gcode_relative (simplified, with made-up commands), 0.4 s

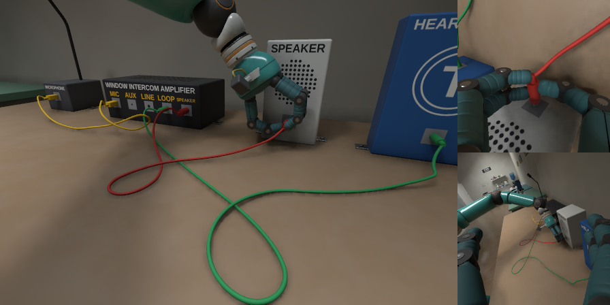R 481 -215 344, 19 98 -7, 94 -20 -29, 126, tips 0 -75 146, 12 74 147, -12 74 147. L 595 89 39, 10 -58 -81, 12 81 -57, 5, tips 0 12 129, 12 -10 130, -12 -11 131. Base. Head 23 24. Camera 186 36 169, 84 35 -41, 39 -92 0

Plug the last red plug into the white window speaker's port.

T2 G91 G1 X9.7 Y0.6 Z1.0 A0.0 B0.0 C0.0 S0.0
M100 (base) -0.3 0.0 0.0
